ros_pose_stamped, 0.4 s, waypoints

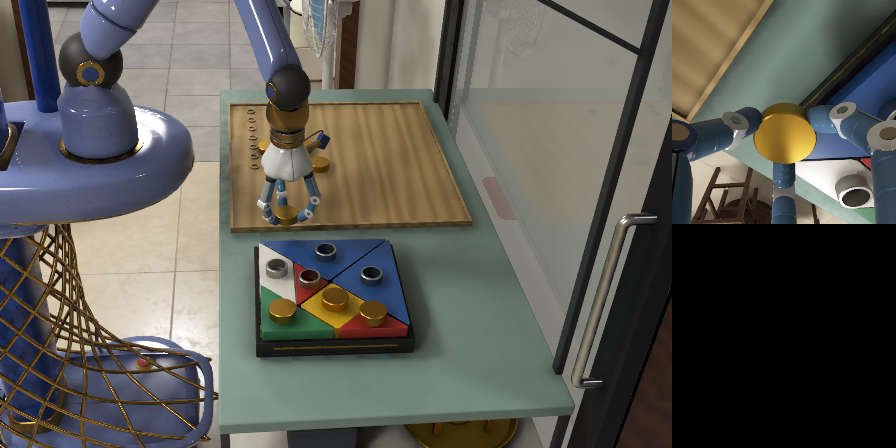R 404 -184 932, 0 0 -100, 17 -98 0, 38, tips 0 -26 146, 24 14 146, -24 14 146. Base. Camera 311 -1436 1796, 12 81 -58, 99 -11 5
pose: {position: {x: 0.4038, y: -0.1844, z: 0.9316}, orientation: {x: -0.996, y: -0.088, z: -0.001, w: 0.002}}
gripper: {position: 0.0380}
thumb: {thumb_x: 0.0000, thumb_y: -0.0262, thumb_z: 0.1457}
index: {index_x: 0.0239, index_y: 0.0137, index_z: 0.1457}
middle: {middle_x: -0.0236, middle_y: 0.0138, middle_z: 0.1459}
base: {forward: 0.0000, left: 0.0000, turn_left: 0.000}

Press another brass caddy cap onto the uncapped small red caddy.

pose: {position: {x: 0.4293, y: -0.3077, z: 0.9530}, orientation: {x: -0.966, y: -0.258, z: -0.001, w: -0.001}}
gripper: {position: 0.0233}
thumb: {thumb_x: 0.0000, thumb_y: -0.0022, thumb_z: 0.1343}
index: {index_x: -0.0055, index_y: -0.0029, index_z: 0.1280}
middle: {middle_x: 0.0065, middle_y: -0.0039, middle_z: 0.1282}
